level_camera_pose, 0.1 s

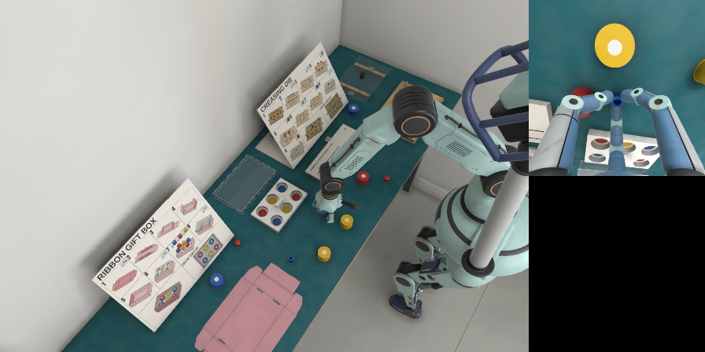R 116 1408 733, -1 100 0, -81 0 -59, 14, tips 0 -14 145, 14 7 145, -13 7 145. Base. Camera 1443, -7 84 54, 100 8 0
R529852433499600500419500441014t500500500i500500500m500500500 B500500500

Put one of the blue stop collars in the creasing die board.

R535845439500600500413500450000t500510495i486492492m513494493
